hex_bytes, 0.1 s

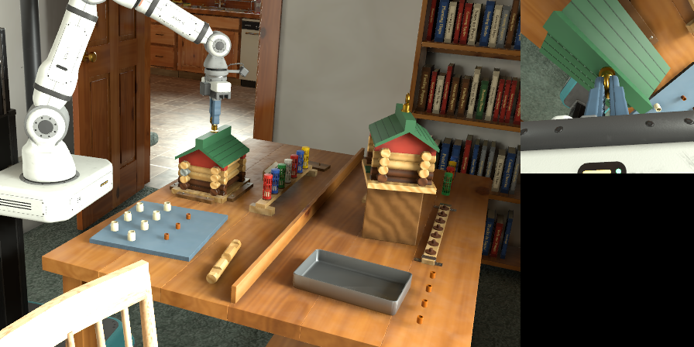R -111 435 1791, 0 100 0, 49 0 -87, 5. Base. Camera 654, 2 32 95, 100 -6 0

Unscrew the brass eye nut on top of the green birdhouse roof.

7FD8047FF80080061BFF0800800800
